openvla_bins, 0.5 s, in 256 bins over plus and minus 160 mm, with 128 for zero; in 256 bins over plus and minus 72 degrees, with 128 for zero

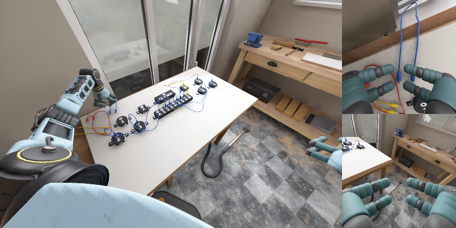R 532 92 389, 36 -42 83, 92 3 -38, 25, tips 19 -21 109, 19 21 109, -19 21 109, -19 -21 109. L -413 -55 750, 0 64 77, 96 -21 18, 15, tips 19 15 109, 19 -15 109, -19 -16 109, -19 16 109. Base. Head 22 50. Camera 591, 0 -64 -76

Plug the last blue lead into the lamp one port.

128 128 128 128 128 128 58 128 128 128 128 128 128 128 128 128 128 128 128 128 131 133 128 128 128 28 128 126 128 128 130 128 128 130 128 128 126 128 128 128 128 128 128
